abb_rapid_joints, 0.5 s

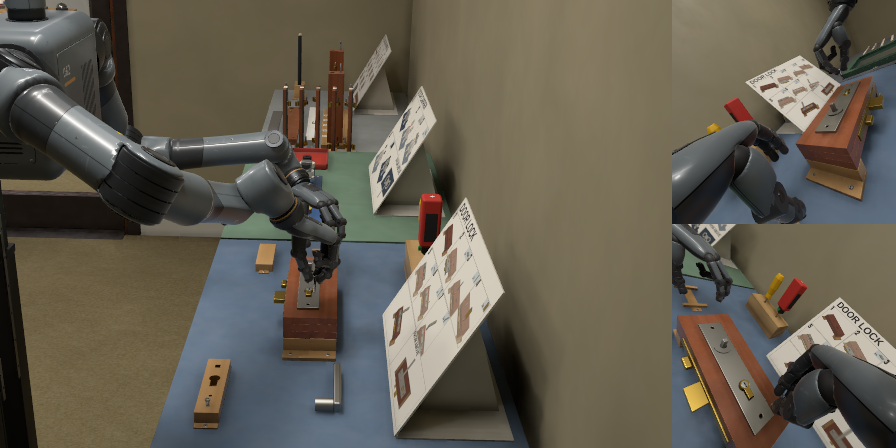R joints 60 47 -89 109 26 -52 74, 543 -7 145, 0 0 -100, 91 42 0, 2, tips 17 37 123, 24 56 124, 6 55 125, -13 40 64. L joints 0 28 4 95 73 -59 -47, 547 292 90, 18 -31 -93, -76 56 -33, 64, tips 17 -6 124, 27 -87 125, 6 -87 124, -13 -40 67. Torso joints 798. Base. Camera 586 -1481 826, 0 93 -37, 100 1 3
T_ROB_R: MoveAbsJ [59.9,47.1,-88.6,108.6,25.9,-51.6,73.5], vmax, fine, tool0;
T_ROB_R: g_MoveTo 1.5;
T_ROB_R: Set_thumb [17.1,37.2,123.3];
T_ROB_R: Set_index [24.3,55.8,124.5];
T_ROB_R: Set_middle [5.6,54.6,124.5];
T_ROB_R: Set_ring [-13.2,40.2,63.6];
T_ROB_L: MoveAbsJ [0.0,27.6,4.1,95.0,72.6,-58.8,-47.3], vmax, fine, tool0;
T_ROB_L: g_MoveTo 64.2;
T_ROB_L: Set_thumb [16.8,-6.2,123.6];
T_ROB_L: Set_index [27.2,-86.8,124.7];
T_ROB_L: Set_middle [5.6,-87.1,124.3];
T_ROB_L: Set_ring [-13.1,-40.3,67.0];
Set_torso [798.0];
Set_base [0.0,0.0,0.0];

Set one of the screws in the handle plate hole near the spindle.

T_ROB_R: MoveAbsJ [63.5,23.4,-87.7,91.9,26.5,-62.3,81.2], vmax, fine, tool0;
T_ROB_R: g_MoveTo 0.0;
T_ROB_R: Set_thumb [17.1,39.2,123.5];
T_ROB_R: Set_index [24.2,54.5,124.0];
T_ROB_R: Set_middle [5.6,53.8,124.1];
T_ROB_R: Set_ring [-13.1,40.3,64.1];
T_ROB_L: MoveAbsJ [0.0,27.6,4.1,95.0,72.7,-58.8,-47.3], vmax, fine, tool0;
T_ROB_L: g_MoveTo 64.4;
T_ROB_L: Set_thumb [16.9,-6.0,123.6];
T_ROB_L: Set_index [27.3,-86.7,124.6];
T_ROB_L: Set_middle [5.6,-87.5,124.3];
T_ROB_L: Set_ring [-13.1,-40.2,67.0];
